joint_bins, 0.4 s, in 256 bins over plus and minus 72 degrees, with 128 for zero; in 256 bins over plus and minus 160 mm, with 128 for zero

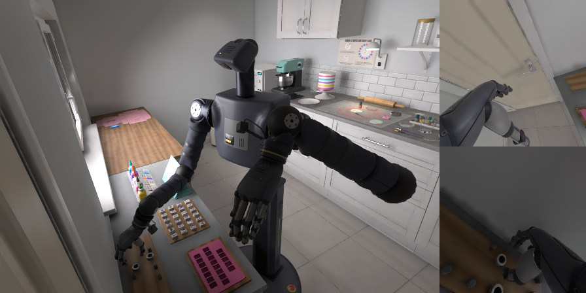R joints 18 12 -25 90 -7 -74 43, 574 -175 69, 0 0 -100, 96 -29 0, 47, tips 15 15 124, 24 78 125, 7 78 126, -10 40 66, -22 39 59. L joints 71 71 -37 122 76 -97 42, 466 324 474, 0 0 -100, -100 0 0, 96, tips 15 12 123, 21 -106 124, 4 -106 125, -13 -107 122, -28 -104 102. Torso joints 802. Base. Camera 809 578 860, -64 -63 -44, -67 74 -7

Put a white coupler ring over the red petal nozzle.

128 128 128 126 128 130 128 108 128 132 128 127 124 128 128 123 127 128 128 128 128 128 128 128 128 128 128 128 128 128 255 128 128 128 128 128 128 128 128 128 128 128 128 128 128 128 128 128 128 128
